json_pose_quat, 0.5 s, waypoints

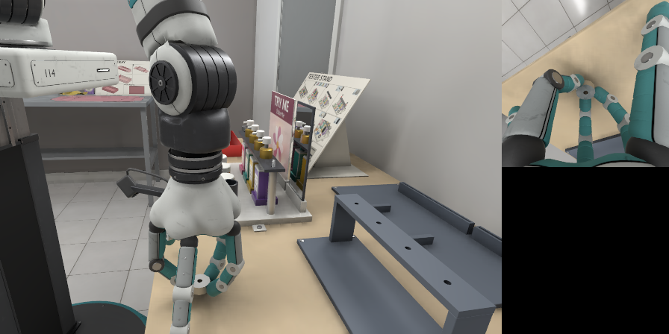R 487 -279 26, 0 0 -100, 94 35 0, 20, tips 0 -17 147, 102 -33 139, 11 15 147, -11 15 147, -104 -34 137. Base. Camera 568 -597 299, -5 94 -33, 100 7 3
{"arm": {"position": [0.487, -0.279, 0.026], "rotation": [0.001, -0.568, -0.823, -0.001], "gripper": 0.020, "thumb": [0.000, -0.017, 0.147], "index": [0.102, -0.033, 0.139], "middle": [0.011, 0.015, 0.147], "ring": [-0.011, 0.015, 0.147], "little": [-0.104, -0.034, 0.137]}, "base": [0.000, 0.000, 0.000]}

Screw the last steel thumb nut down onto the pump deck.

{"arm": {"position": [0.512, -0.206, 0.108], "rotation": [0.000, -0.565, -0.825, -0.001], "gripper": 0.006, "thumb": [0.000, -0.003, 0.139], "index": [0.099, -0.033, 0.141], "middle": [0.004, 0.006, 0.141], "ring": [-0.004, 0.005, 0.140], "little": [-0.092, -0.030, 0.144]}}
